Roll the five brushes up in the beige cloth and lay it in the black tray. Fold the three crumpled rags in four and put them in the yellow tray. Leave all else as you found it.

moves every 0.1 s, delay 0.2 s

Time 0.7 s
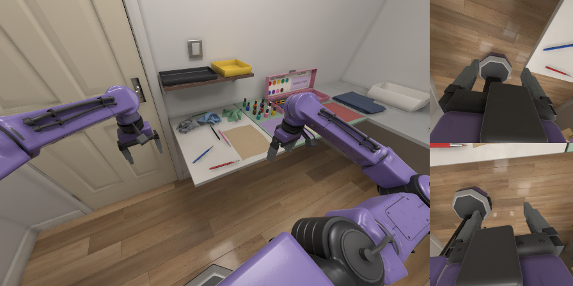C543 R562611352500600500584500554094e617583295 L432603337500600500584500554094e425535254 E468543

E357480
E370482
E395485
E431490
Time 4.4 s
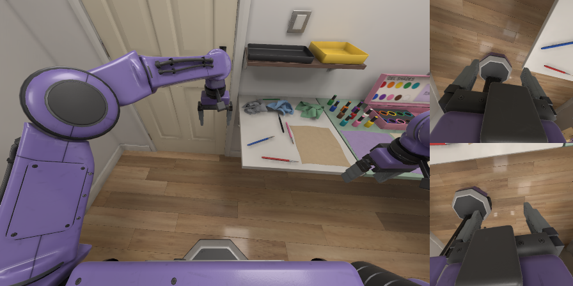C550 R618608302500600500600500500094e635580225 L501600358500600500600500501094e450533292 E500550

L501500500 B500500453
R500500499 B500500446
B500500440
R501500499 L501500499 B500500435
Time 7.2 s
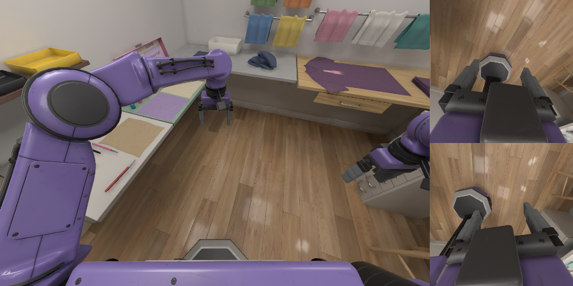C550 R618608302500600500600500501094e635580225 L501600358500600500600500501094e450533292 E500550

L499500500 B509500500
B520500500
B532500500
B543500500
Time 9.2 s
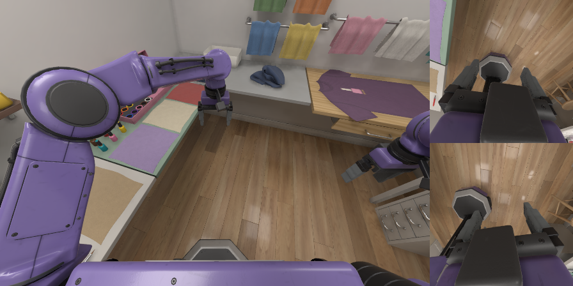C550 R618608302500600500600500501094e635580224 L501600358500600500600500501094e451533292 E500550

R498500504 L498502503 B518501548
L497503504 B523501560
R497500503 L497501502 B527502567
L498499499 B528502572
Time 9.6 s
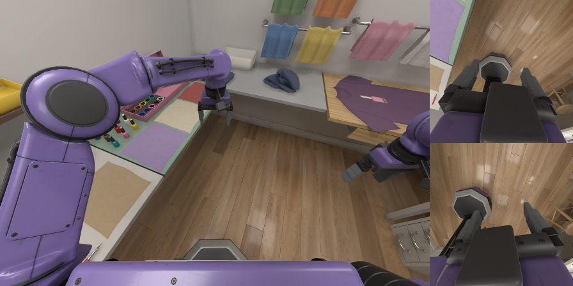C550 R618608302500600500600500501094e634580220 L501600358500600500600500501094e452533292 E500550

B528502573
B528502569
B526502563
B521501553
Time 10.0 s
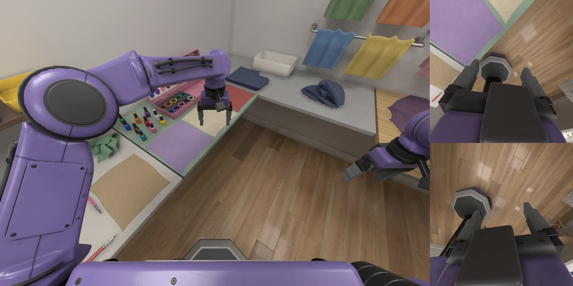C550 R618608302500600500600500501094e635580220 L501600358500600500600500501094e452533292 E500550

B515501539
R501499497 B510501524
L502498498
R502500497
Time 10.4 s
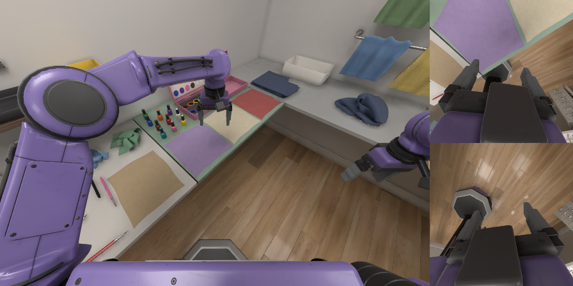C550 R618608302500600500600500501094e635580222 L501600358500600500600500501094e451533292 E500550

hold
hold
hold
hold
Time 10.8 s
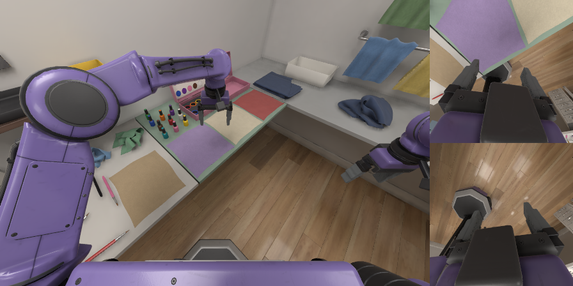C550 R618608302500600500600500500094e635580224 L501600359500600500600500501094e450533293 E500550

hold
hold
R500501500 L500501500
R500506500e500506500 L500506500e500506500
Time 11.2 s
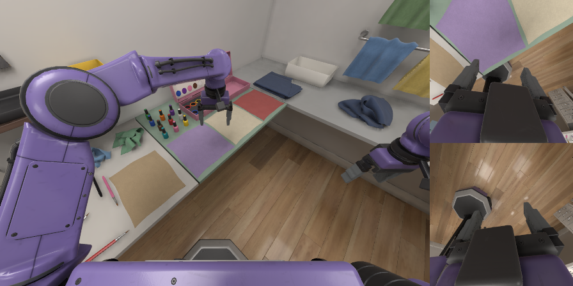C550 R618608302500600500600500500094e635580224 L501600358500600500600500501094e451533292 E500550

R500514500e500514500 L500514500e500514500
R500523500e500522499 L500523500e500522500
R500530500e500527499 L500530500e500526501
R500530500e500527499 L500531500e500527501
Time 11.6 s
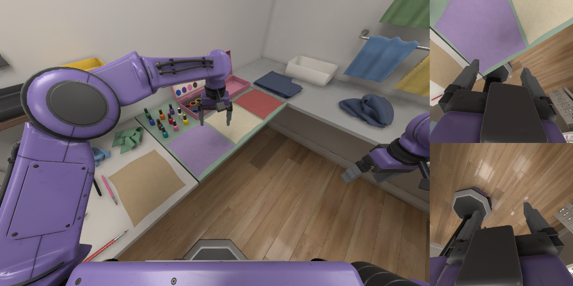C550 R618609302500600500600500500094e635579224 L501600359500600500600500501094e451532293 E500550

R500528500e500526499 L499528500e500526500
R499525500e500526500 L499525500e500526500
R499525500e500526500 L499524500e500526500
R499521500e500525501 L500521500e500525499
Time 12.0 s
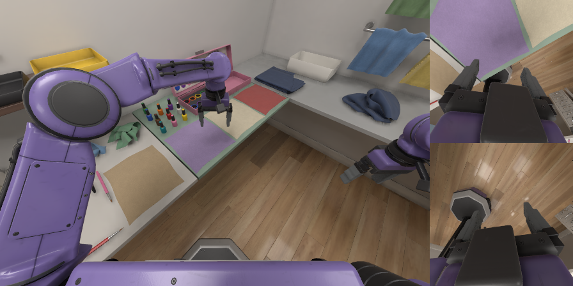C550 R618610302500600500600500501094e635579223 L501602359500600500600500501094e451532293 E500550

R500514500e500519501 L500514500e500519499
hold
hold
hold
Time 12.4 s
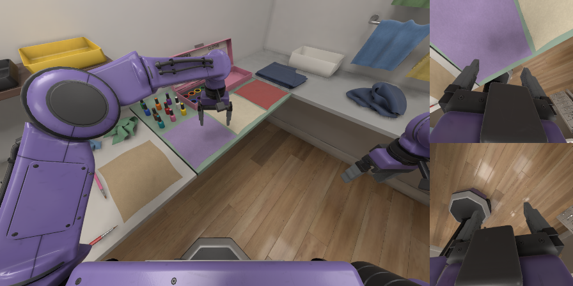C550 R618608302500600500600500501094e635579224 L501600358500600500600500501094e451532292 E500550

hold
hold
L490501496501501500500
L479500491502502500492
L463500484503502500500
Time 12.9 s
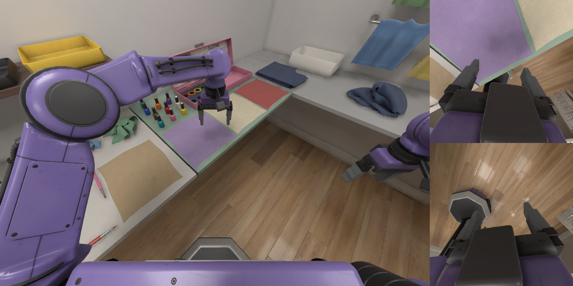C550 R618608302500600500600500501094e635580224 L501600359500600500600500501094e451533292 E500550

L451500480504503500489
L444500477504504501500e450474474
L442500476504504501494e448478472
L442501476504504501500e448483470
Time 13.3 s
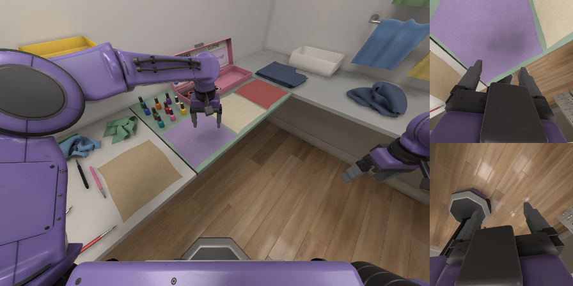C550 R618608302500600500600500500094e635580224 L490600354500600503600500498082e441526287 E500550

L442501476504504501495e450487468
L442501476504504501500e451492466
L441501476504504501495e451496464
L441501477505504501500e451500463
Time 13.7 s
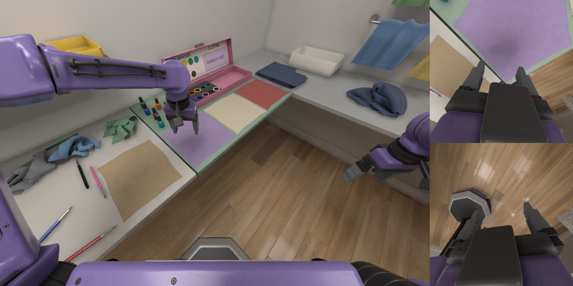C550 R618608302500600500600500501094e635580224 L471600346500600509600501493071e423519277 E500550

L441501478505504501495
L441502478504504501500
L441502478504504501496e453515458
L444502478503504501500e447529461
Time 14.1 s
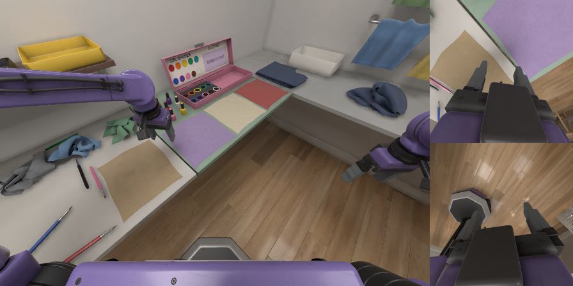C550 R618608302500600500600500501094e635580224 L451601338500599516599502488061e406518264 E500550

L447502479503504502496e434557467
L449503480503504502500e428587474
L447503482504504502500e434610476
L444504482504504502496e451622476
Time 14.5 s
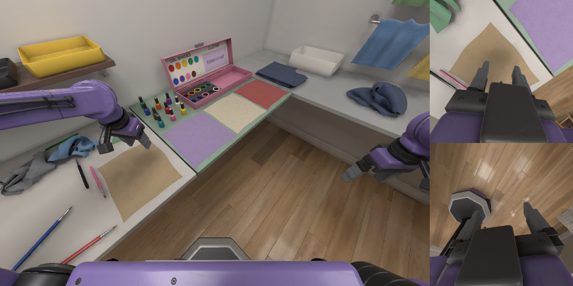C550 R618608302500600500600500501094e635580224 L432601330501598520599503483053e387528250 E500550

L442504481504504503500e472622477
L440505480504504503497e491607475
L438506479503503503500e502583470
L436507479503503503496e507557465
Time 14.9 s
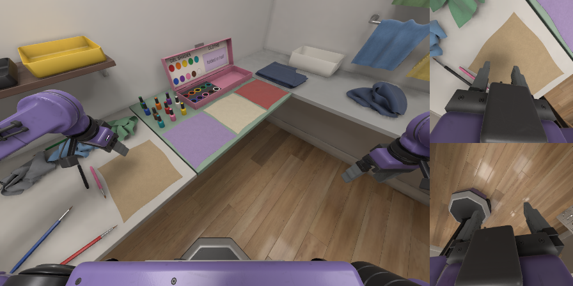C550 R618608302500600500600500501094e635580224 L414602323501597526597505477049e368569242 E500550

L436506478503503503500e509540464
L437506478503504504496e510530465
L437506478503504503500e511525468
L442506480503504503500e511520474
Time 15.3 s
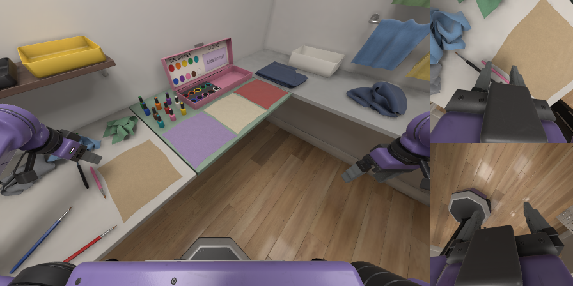C550 R618608302500600500600500501094e635580224 L394604317501595531596508473042e370593231 E500550

L452505484502503502500
L465504488502502502500
hold
hold
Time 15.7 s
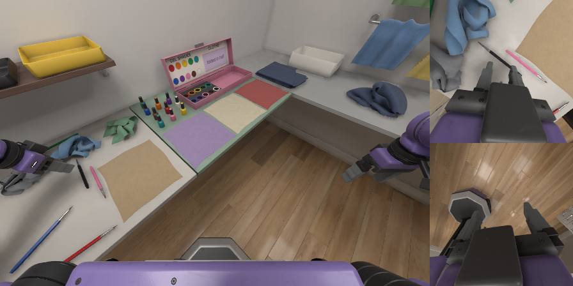C550 R618608302500600500600500501094e635580224 L375606310501593535594512468038e374602221 E500550

hold
L499500500
hold
hold
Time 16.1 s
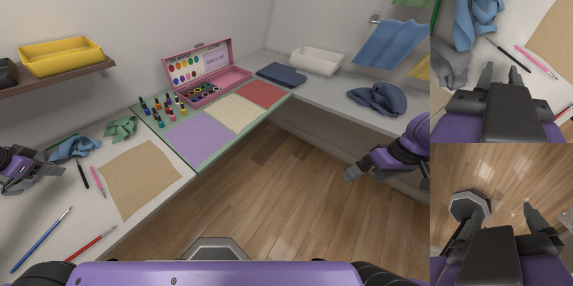C550 R618608302500600500600500500094e635580224 L370606308500593536594513467038e375604220 E500550

hold
Le498493496
Le496485491
Le495478487
Le496477486
L500499500e496475487
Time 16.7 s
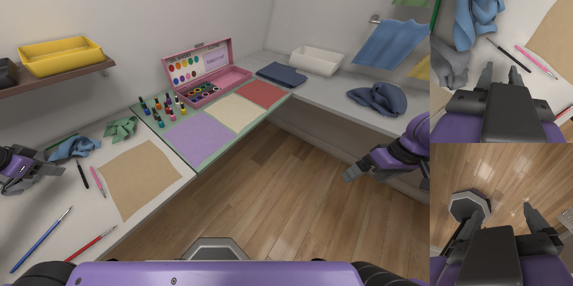C550 R618608302500600500600500501094e635580224 L370606308500593536594513467038e373599217 E500550

Le497476487
Le498477487
Le499476488
Le499476490
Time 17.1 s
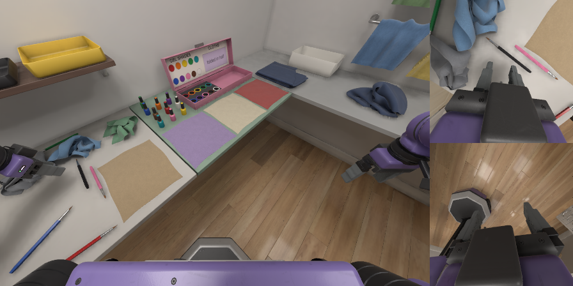C550 R618608302500600500600500501094e635580224 L370606308500593536594513467038e372593214 E500550

Le499477492
hold
hold
hold
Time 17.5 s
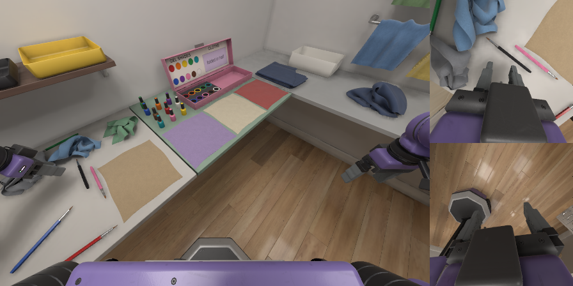C550 R618608302500600500600500500094e635580224 L370606308500593536594513467038e372585210 E500550

hold
L497501503502502502497
L495502507504504505500
L491503512506506508500
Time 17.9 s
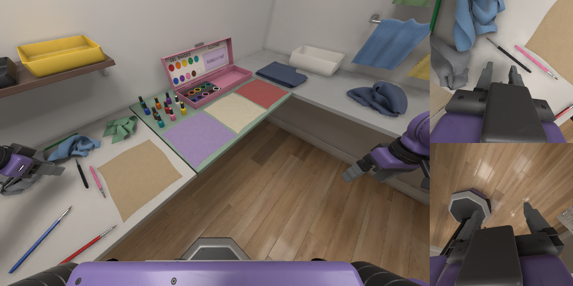C550 R618608302500600500600500501094e635580224 L370605308500593536594513467037e372583210 E500550

L488503517508508510500
L484503521510509512500
L482504523511510513496
L479504524511510513500
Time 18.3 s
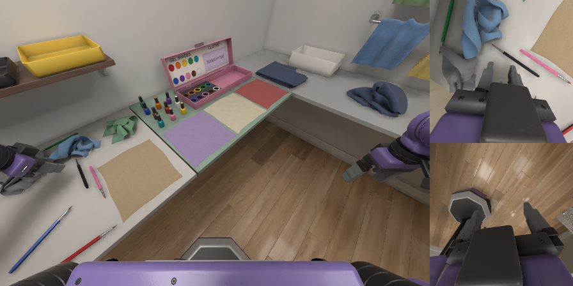C550 R618608302500600500600500501094e635580224 L367606313494590543589524462035e372584210 E500550

L478503525511510513500
L477503527511510512500
L476503529510510512500
L473503531508509510500
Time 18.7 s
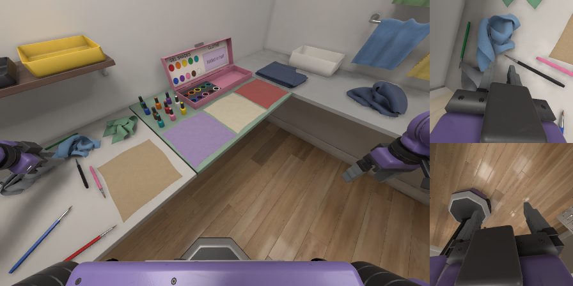C550 R618608302500600500600500501094e635580224 L359608321487583555579542456031e372587211 E500550

L470504533505507508497
L468504534503506506497
L467504535503505505500
L466503534503504504500
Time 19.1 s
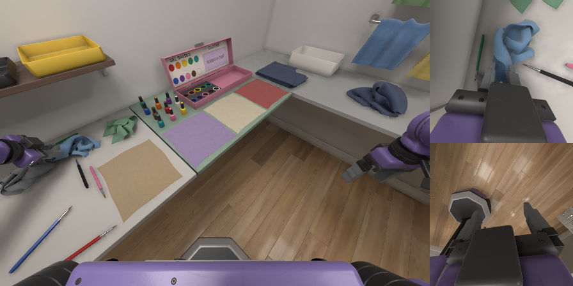C550 R618608302500600500600500501094e635580224 L350609332485576563569554452028e371587215 E500550

L467503533502504504500
L472502528502503503500
L478501522501503503500
L487500513501501502500
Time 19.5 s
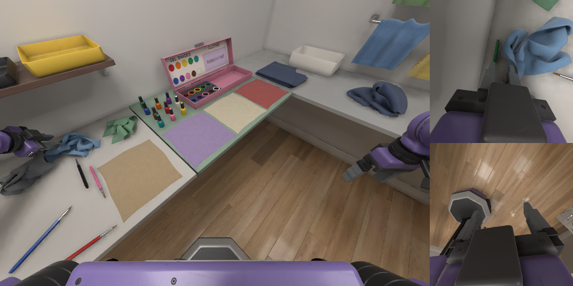C550 R618608302500600500600500501094e635580224 L339611343485574565564558449028e368582226 E500550

hold
hold
hold
hold
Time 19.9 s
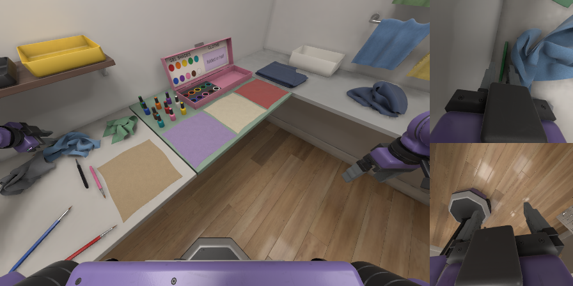C550 R618608302500600500600500500094e635580224 L334611348484573566562559449028e367580232 E500550

hold
L498502502499500499500
L495504504497500497497
L492507507494500495500
L490509509491499493500
L490510509490499492500
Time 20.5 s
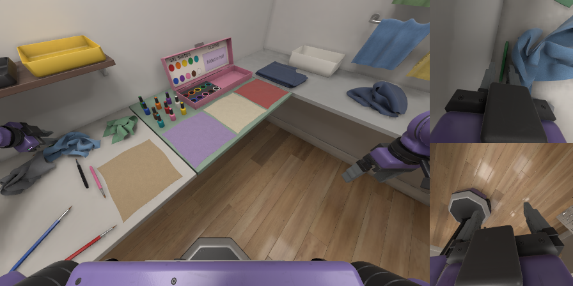C550 R618608302500600500600500501094e635580224 L333611348485574565563558448025e367579233 E500550

L492510508490499491497
L494510505490499492500
L495510503489498493500
L497510502488498493500
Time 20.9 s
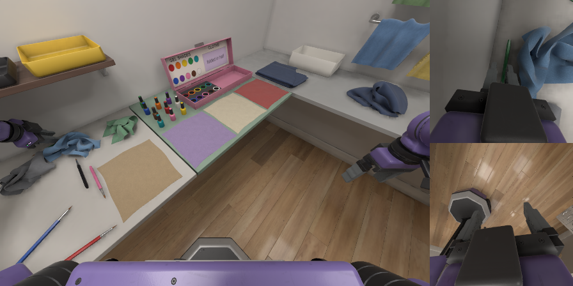C550 R618608302500600500600500501094e635580224 L330615351492582557568546443022e368574243 E500550

L498510502488498494500
L499510501488499494500
L500510500488499495500
L501509500490499495500
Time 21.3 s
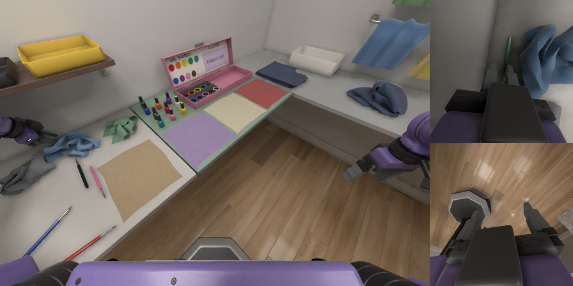C550 R618608302500600500600500501094e635580224 L329619352499590544573530439022e371569257 E500550

L501507500492499496500
hold
hold
hold
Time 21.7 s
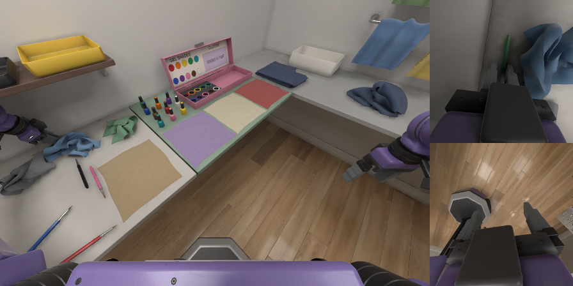C550 R618608302500600500600500500094e635580224 L329621352504594534575520437021e374569264 E500550

L500502500
hold
L500502500500500500494
hold
hold
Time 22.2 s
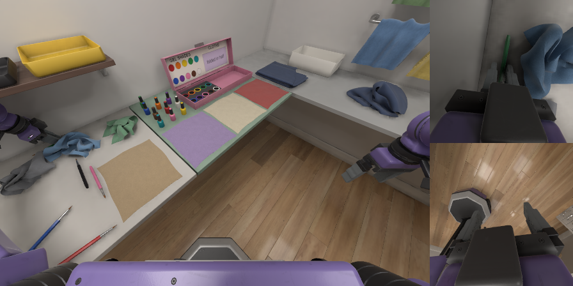C550 R618608302500600500600500500094e635580224 L329621352505595532575518436021e375568266 E500550

L500502500500500500495
hold
L500501500500500500497
hold
